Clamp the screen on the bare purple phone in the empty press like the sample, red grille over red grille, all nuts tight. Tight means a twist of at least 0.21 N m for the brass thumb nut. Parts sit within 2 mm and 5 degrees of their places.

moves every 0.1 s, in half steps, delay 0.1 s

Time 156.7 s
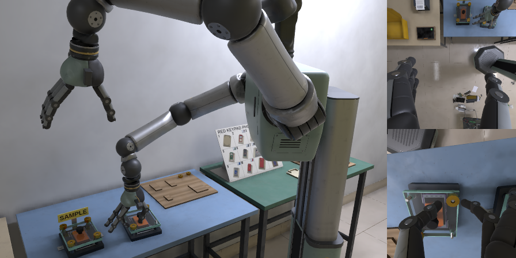C517 R442681536500600500415500447035t500473644i523602630m500526646r477601630e488585587 L434550437480597516586509550126t500576645i523426647m500426647r477426647e517491397

R529468586500486500500t500499500m500501500e514454580
R535484605498484499500
R535494610499484497500
R534498607501484498500
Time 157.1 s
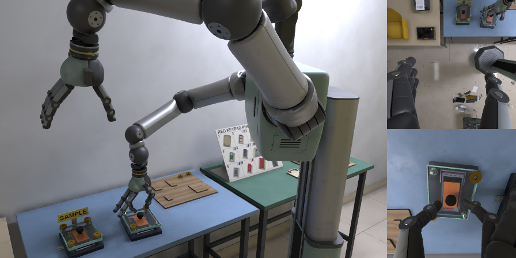C517 R448675554500600500421500438036t500472644i523602629m500526646r477601630e491576604 L434550437480597516586509550126t500576645i523426647m500426647r477426647e517491397

R533498605500486500500
R533500605500486500500
R535500605500486500500
R535498605500486500500e550478555
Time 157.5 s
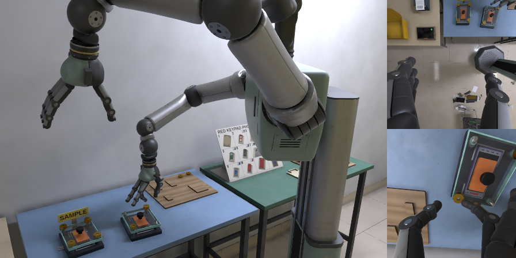C517 R455676577500600500429500430037t500472644i523602629m500526646r477601630e502573620 L434550437480597516586510550126t500576645i523426647m500426647r477426647e517491397

R535498605500486500500e551474552
R533498605500484500500e549478545
R535498605500484500500e553480542
R533498605500486500500e550480536
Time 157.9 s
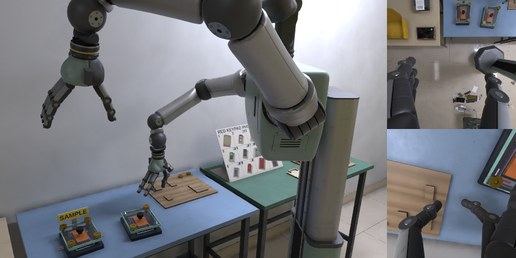C517 R462676600500600500437500422037t500472644i523602629m500526646r477601630e515567633 L434550437480597516586510550126t500576645i523426647m500426647r477426647e517491397

R533498605500486500500
R535498605500486500500
R535498605501486498500
R534498603500484500500
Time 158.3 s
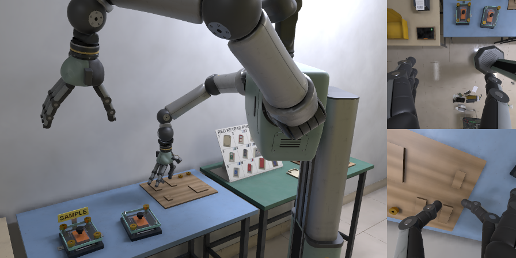C517 R468676623500600500446500416037t500472644i523602629m500526646r477601630e527563641 L434550437480597516586510550126t500576645i523426647m500426647r477426647e517491397

R534498603500484500500
R535498605500486500500
R533496605500486500500
R534498603502484501500
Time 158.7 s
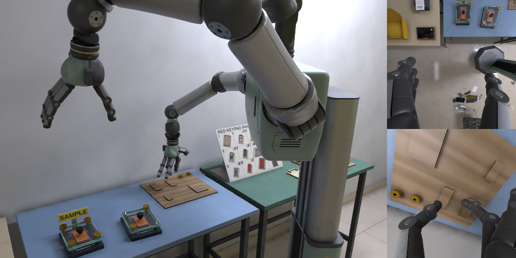C517 R475676646500600499455499411037t500472644i523602629m500526646r477601630e535560644 L434550437480597516586510550126t500576645i523426647m500426647r477426647e517491397

R534502603502484501500
R532518591500484500500
R525536574500486500500
R515548544502490501500
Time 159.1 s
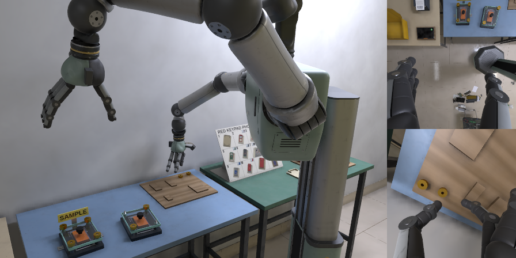C517 R482679667500600499466499406037t500472644i523602629m500526646r477601630e538560645 L434550437480597516586510550126t500576645i523426647m500426647r477426647e517491397

R508546518e469524486
R503528503e478516490
R501506498
hold
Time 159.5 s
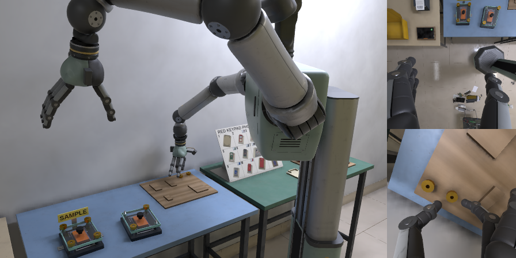C517 R483687672500600500469500405037t500472644i523602629m500526646r477601630e533565643 L434550437480597516586510550126t500576645i523426647m500426647r477426647e517491397

hold
hold
hold
hold
